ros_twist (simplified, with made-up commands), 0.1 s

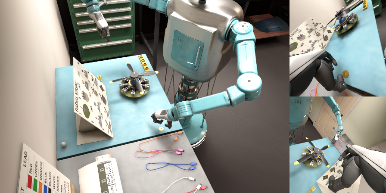R 457 -320 323, 0 0 -100, 26 97 0, 39, tips 15 10 115, 15 84 116, 6 43 74. L 506 154 39, 0 0 -100, -26 97 0, 21, tips 16 -22 106, 17 -71 107, 6 -43 73. Base. Camera 1072 552 962, -51 -47 -72, -69 72 2

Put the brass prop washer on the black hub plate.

right_twist: {linear: {x: 0.000, y: 0.000, z: 0.000}, angular: {x: 0.00, y: 0.00, z: 0.00}}
right_gripper: {position: 0.038}
right_thumb: {thumb_x: 0.000, thumb_y: 0.000, thumb_z: 0.000}
right_index: {index_x: 0.000, index_y: 0.000, index_z: 0.000}
right_middle: {middle_x: 0.000, middle_y: 0.000, middle_z: 0.000}
left_twist: {linear: {x: 0.000, y: 0.000, z: -0.040}, angular: {x: 0.00, y: 0.00, z: 0.00}}
left_gripper: {position: 0.022}
left_thumb: {thumb_x: 0.000, thumb_y: 0.000, thumb_z: 0.000}
left_index: {index_x: 0.000, index_y: 0.000, index_z: 0.000}
left_middle: {middle_x: 0.000, middle_y: 0.000, middle_z: 0.000}
cmd_vel: {linear: {x: 0.000, y: 0.000}, angular: {z: 0.00}}
